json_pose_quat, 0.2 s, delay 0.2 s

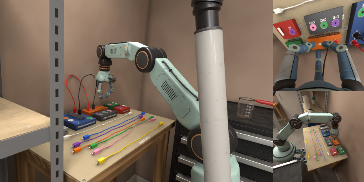R 602 -174 116, 7 -7 -100, 67 75 0, 22, tips 0 -19 146, 17 10 147, -17 10 147. Base. Camera -112 595 356, 53 -83 -19, -83 -55 8
{"arm": {"position": [0.602, -0.174, 0.116], "rotation": [0.046, 0.356, 0.933, -0.018], "gripper": 0.022, "thumb": [0.000, -0.019, 0.146], "index": [0.017, 0.010, 0.147], "middle": [-0.017, 0.010, 0.147]}, "base": [0.000, 0.000, 0.000]}

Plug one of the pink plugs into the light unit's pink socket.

{"arm": {"position": [0.501, -0.211, 0.115], "rotation": [-0.012, 0.278, 0.950, -0.140], "gripper": 0.023, "index": [0.017, 0.010, 0.146], "middle": [-0.016, 0.010, 0.146]}}
